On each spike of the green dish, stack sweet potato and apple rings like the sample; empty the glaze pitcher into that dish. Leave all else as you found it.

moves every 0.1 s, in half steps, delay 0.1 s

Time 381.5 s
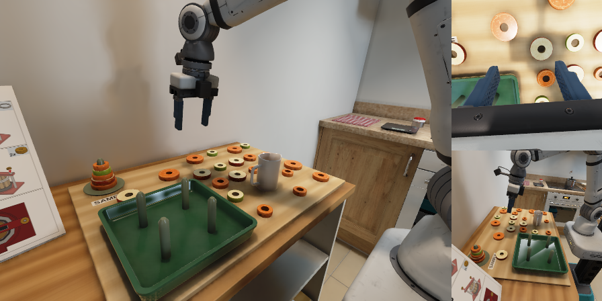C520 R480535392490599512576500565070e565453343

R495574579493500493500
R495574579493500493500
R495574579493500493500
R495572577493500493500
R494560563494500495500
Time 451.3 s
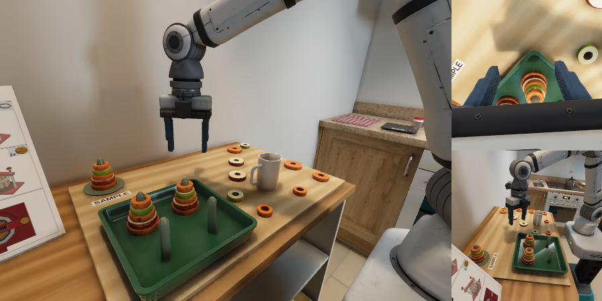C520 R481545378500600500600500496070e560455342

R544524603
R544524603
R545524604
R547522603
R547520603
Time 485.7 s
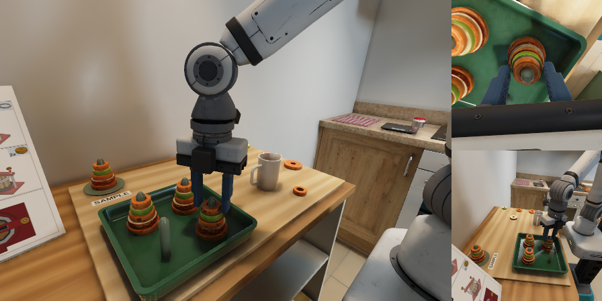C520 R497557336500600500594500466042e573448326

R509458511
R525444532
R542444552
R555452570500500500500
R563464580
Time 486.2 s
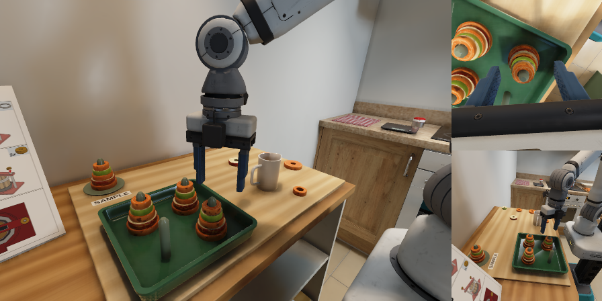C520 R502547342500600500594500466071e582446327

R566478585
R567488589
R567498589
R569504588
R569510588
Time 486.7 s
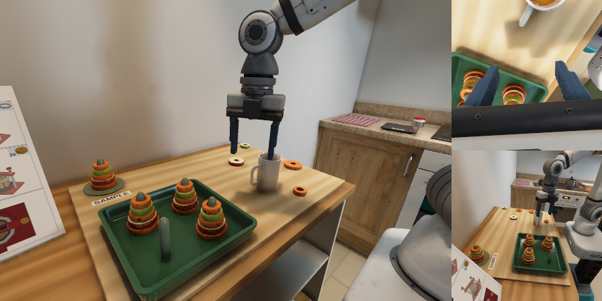C520 R519541364500600499594500466070e594444327

R569514588
R569516588
R569518588
R569522588
R567530586
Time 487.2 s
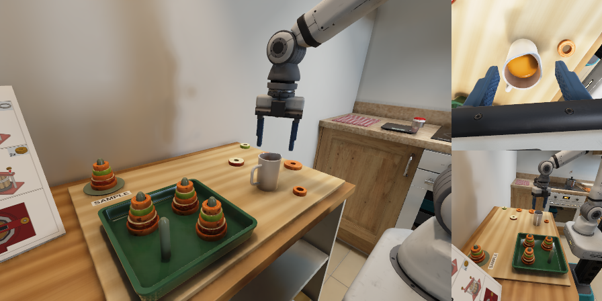C520 R537544386500600500594500466070e596444330

R564538584
R563546582501500501500
R560554580
R555558573
R545552558
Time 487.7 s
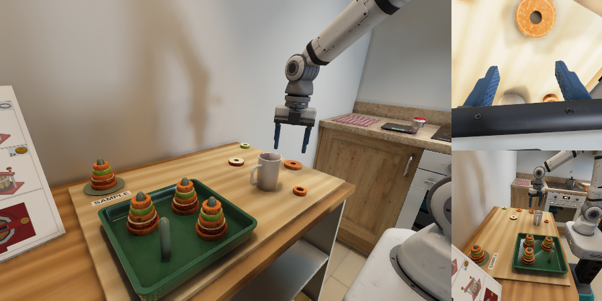C520 R554555408499600500594501466070e593446341

R533540541
R518522522
R506508508
hold
hold
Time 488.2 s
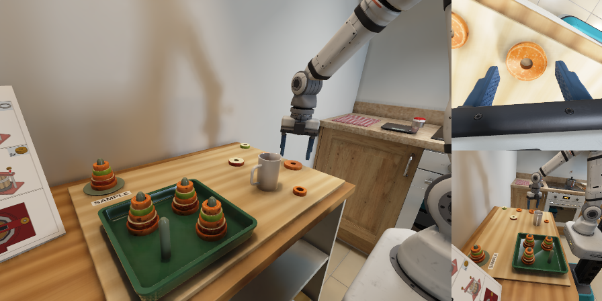C520 R562563417499600500594501466070e591448351

R499516501
R497530500
R497536500
R500534500
R501520499
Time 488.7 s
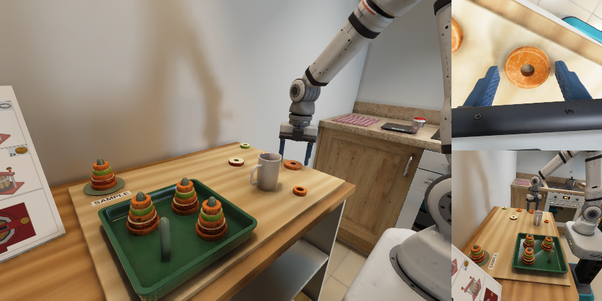C520 R561569417499600500594501466070e590449354

R501508499
hold
R500500500500500500486
hold
hold
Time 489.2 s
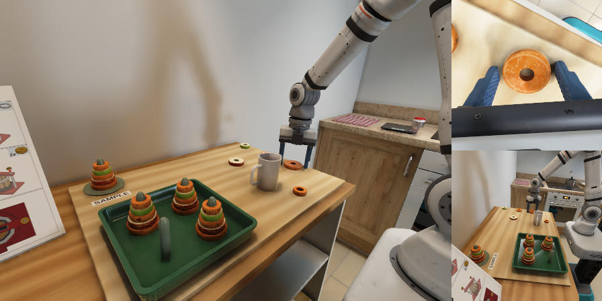C520 R561571417499600500594501466069e589450355

hold
hold
hold
R499476499
R494450495
R484426479
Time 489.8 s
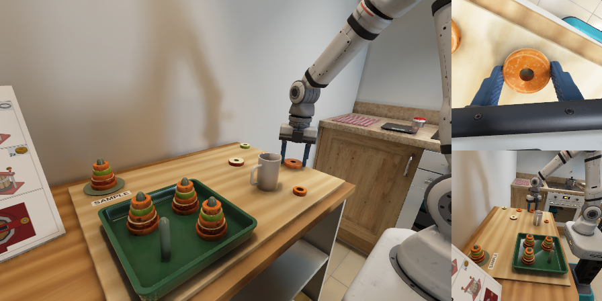C520 R561568417499600500594501466059e590449354

R470416464
R455418448
R445432436
R438450426499500499500
R432464421
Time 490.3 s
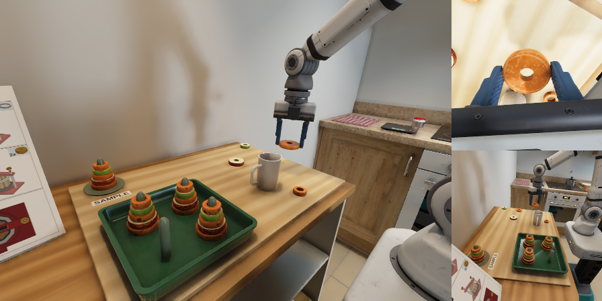C520 R551548404500600501594501466059e594445338

R430478417
R429486415
R427494414
R427498414
R427502414
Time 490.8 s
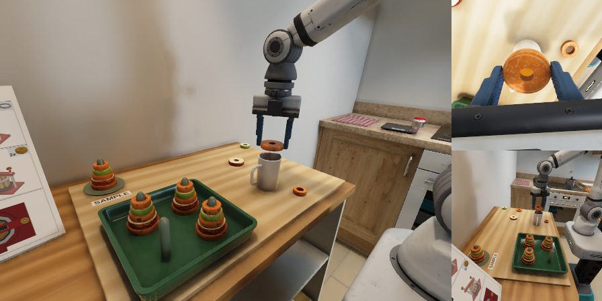C520 R532544383500600501594500466059e595444330

R427504414
R427506414
R427506414
R427508414
R427508414
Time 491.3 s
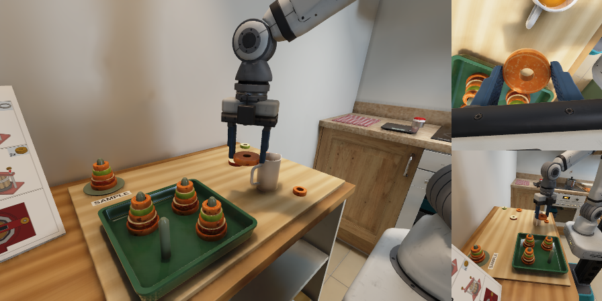C520 R513544360500600500594500466059e590444329

R426508412
R427508414
R427510414500500500500
R427510414
R427508414
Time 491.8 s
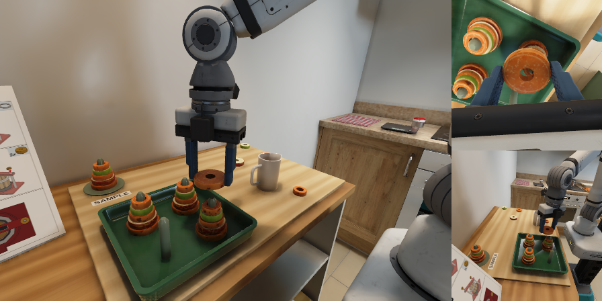C520 R494546338500600501594500466059e577447327

R432508418
R442506433
R458504451
R478502474
hold
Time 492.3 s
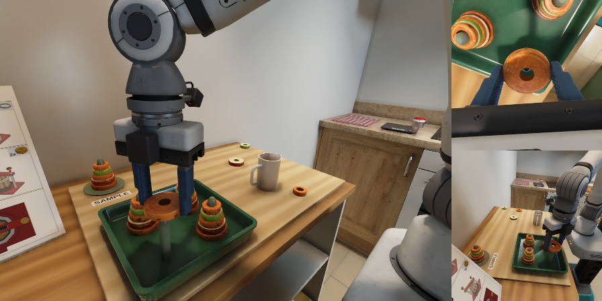C520 R479547321500600501594500466059e564452322

hold
hold
hold
R500510500
R501522499
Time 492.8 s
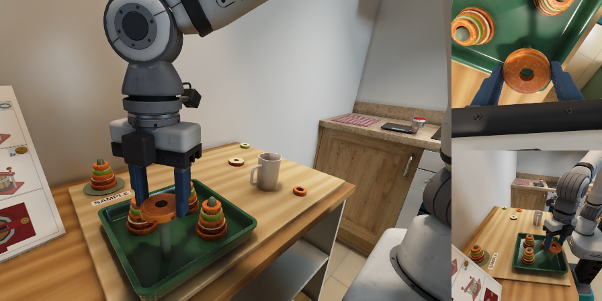C520 R479547321500600500594500466059e563452322

R501538499
R500548500
R500554500
R500554500
R500554500
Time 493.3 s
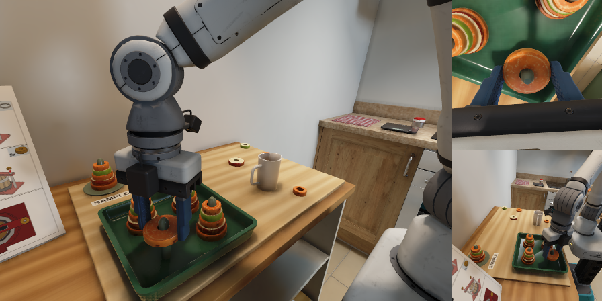C520 R479559320500600500594500466059e559454322

R501552501
R501538501
R500518500500500500509
R501506499
hold
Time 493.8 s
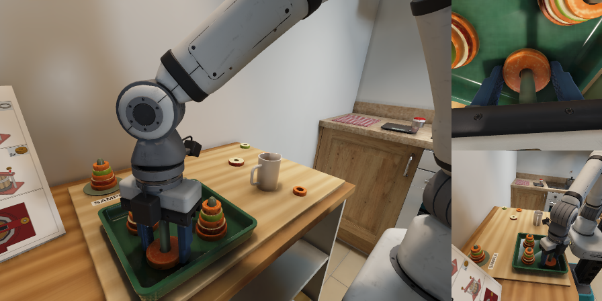C520 R479569321500600500594500466059e553457322

R500500500
hold
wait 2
R500474503500500500496
R503448508
R511424526
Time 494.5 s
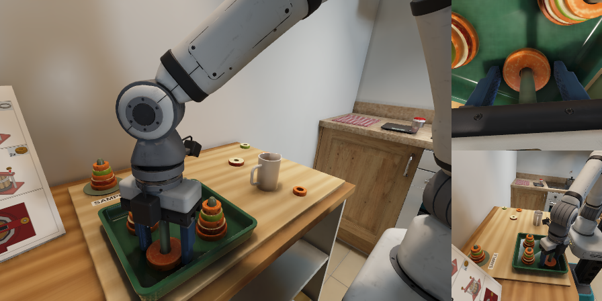C520 R479567321500600500594500466068e554456322

R516414547
R521420571
R529438587500500500500
R532460598
R535480603
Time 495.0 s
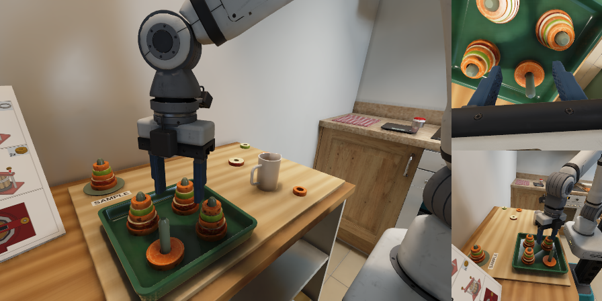C520 R484548335500600500594500466064e567450326

R535498606
R537512607
R535520606
R535526606
R537530605
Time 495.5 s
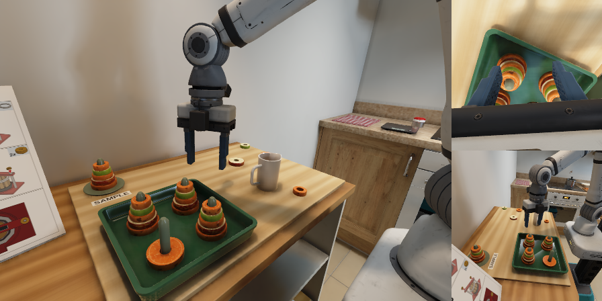C520 R493547363500600500594500466064e571449334

R535530603
R535528603
R534526605
R535526606500500500500
R537526605
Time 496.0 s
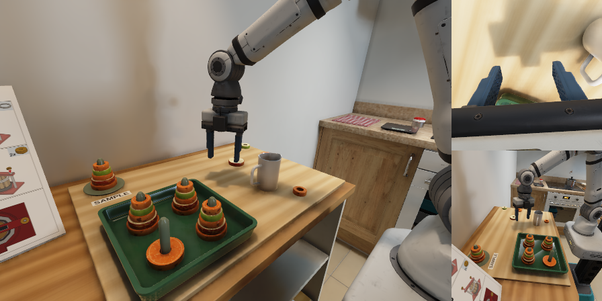C520 R503555390500600500594500466064e570452345

R537526605
R534524599
R527522582
R521518560
R511510532
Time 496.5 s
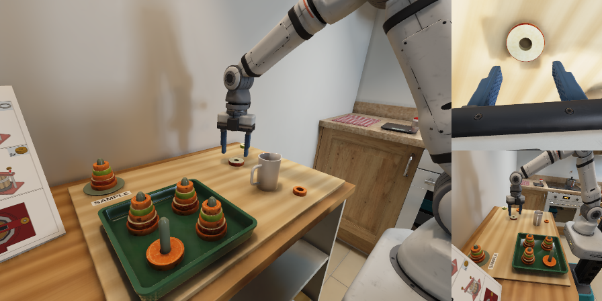C520 R512561416500600499594500466064e568457359

hold
hold
hold
hold
hold
R500514500
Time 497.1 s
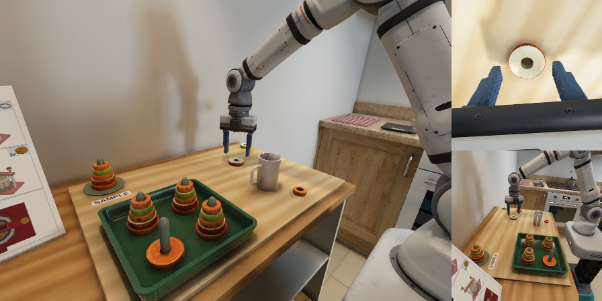C520 R514563420500600500594500466064e567459362

R500528500
R501536501
R501534499
R501520499
R500506500
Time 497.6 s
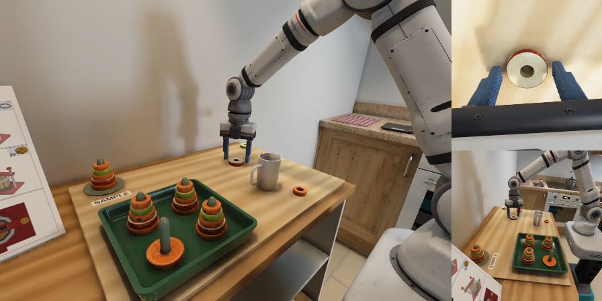C520 R514569420500600500594500466064e565460364

hold
R500500500500500500486
hold
hold
hold
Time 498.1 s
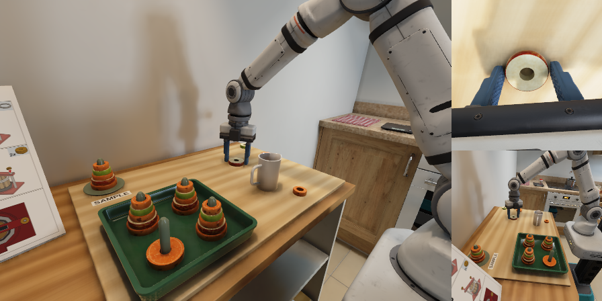C520 R514570420500600500594500466054e565461364

hold
hold
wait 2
R498480496
R497460489
R489438468
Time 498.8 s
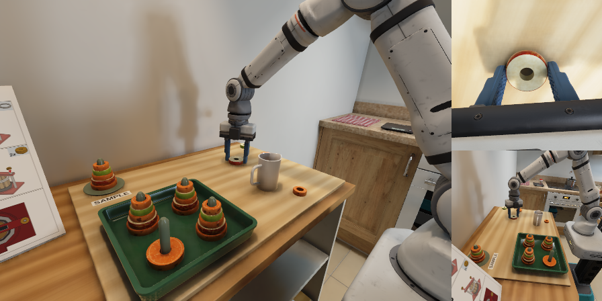C520 R513568420500600500594500466052e566460364

R482430446
R474436425
R471448411
R466464404
R465474400
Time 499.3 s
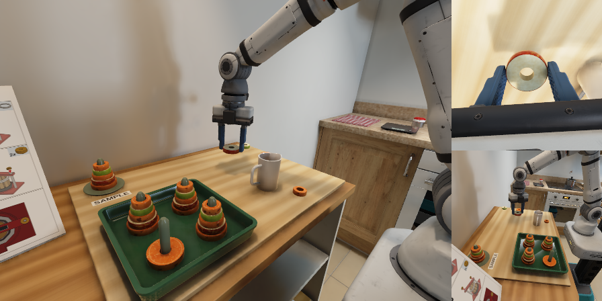C520 R507552402500600500594500466052e570453351

R465484397
R465488397
R466490395
R465490397
R465490397
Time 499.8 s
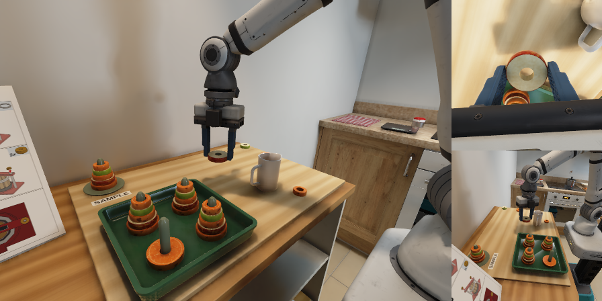C520 R498549375500600500594500466052e572450339

R463492395
R465492394
R466492395
R466492395500500500500
R465496397
